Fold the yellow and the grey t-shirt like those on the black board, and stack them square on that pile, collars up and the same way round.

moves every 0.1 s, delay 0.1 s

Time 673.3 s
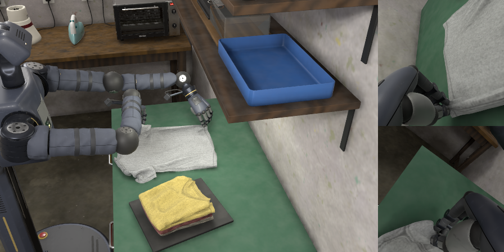C534 R429750618500600497496503600002t515535625i519552626m504551626r488547622l472549609e437698516 L506754626530595506456508589000t514460625i520447626m504453625r487453622l472451609e407705638

R502492485505500500500 L501496489503500501500
R502493486505500500500e504498477 L501497490503501501500
R502496486505500500500 L502498490502501501500
R502497486506500500500 L502499491502500502500
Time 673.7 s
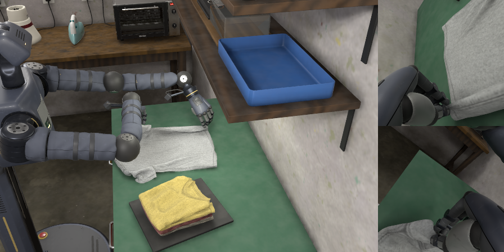C534 R430747612500600504496496600002t515535625i519552626m504551626r488547622l472549609e439698507 L507752621528595510457503590000t514460625i520447626m504453625r487453622l472451609e408705636

R502499485506500501500 L501499491503500502500
R502501484505500501500 L501500491503501501500
R502503484506500500500 L501502491503501501500
R503504484506500500500 L501503492503501501500
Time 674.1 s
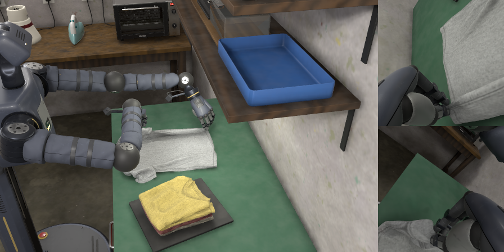C534 R431746606499599513496487599002t515535625i519552626m504551626r488547622l472549609e439700497 L508752617526596514457499590000t514460625i520447626m504453625r487453622l472451609e410703633

R502505484506500501500 L501503491503501501500
R502506486505500500500 L501503491502501501500
R502507487504500500500 L500504493502500501500
R501507488504500500500 L500505494
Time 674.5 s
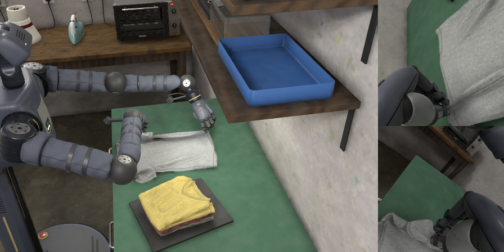C534 R432748599499598522496478598002t515535625i519552626m504551626r488547622l472549609e438704486 L508753614524596517459494591000t514460625i520447626m504453625r487453622l472451609e411702629

R501509490503500500500 L501506494501500500500
R502511491502500500500 L501506495
R501512492 L500505496501500501500
R501511494501500500500 L500505497
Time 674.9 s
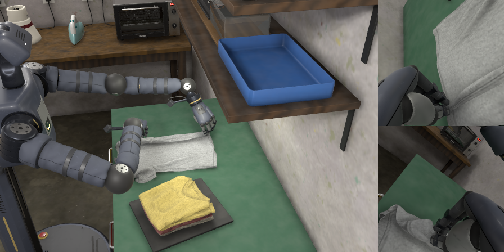C534 R433752595499596526496474596002t515535625i519552626m504551626r488547622l472549609e436708480 L509756611524595519458493591000t514460625i520447626m504453625r487453622l472451609e412702626

R500509496 L500504497
R500507497 L500503498
L500502499
hold
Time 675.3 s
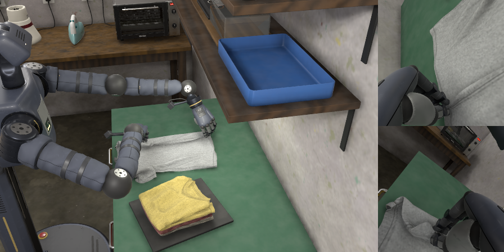C534 R433756593499596527496473596002t515535625i519552626m504551626r488547622l472549609e435710478 L509758610523595519458492591000t514460625i520447626m504453625r487453622l472451609e412702624

R500500500
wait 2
R499498503
R499495506499500500500
R499492510497500500500
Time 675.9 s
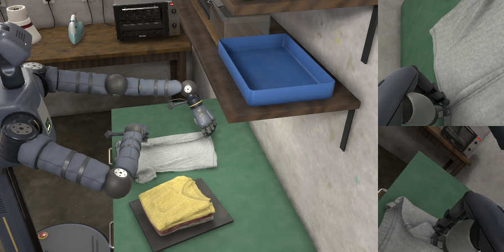C534 R433756594499596527496473596002t515535625i519552626m504551626r488547622l472549609e435710478 L509758610523595519458492591000t514460625i520447626m504453625r487453622l472451609e412702624

R498491513496500500500
R497492515495500500500
R498494515495500500500
R498497516495500500500e506489523
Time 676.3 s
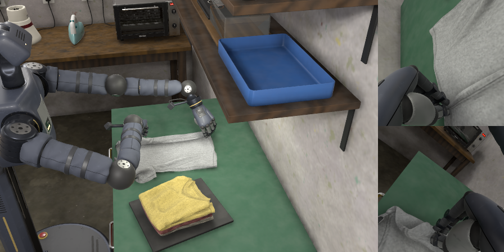C534 R432752599499598520496480598002t515535625i519552626m504551626r488547622l472549609e437707485 L509758610523595519458492591000t514460625i520447626m504453625r487453622l472451609e412702624

R497499516494500500500e505490525
R496502518493500499500
R497503520493500499500
R497504519494500500500
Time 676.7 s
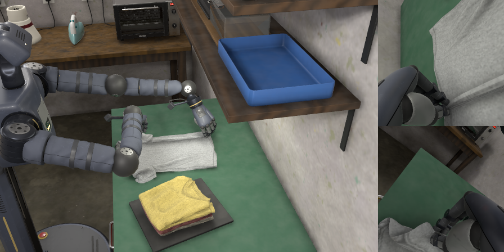C534 R431753606500599511496489599002t515535625i519552626m504551626r488547622l472549609e439704496 L509758610523595519458492591000t514460625i520447626m504453625r487453622l472451609e412702624

R497504516495500500500
R498503509
R500501501
R502501491504500500500
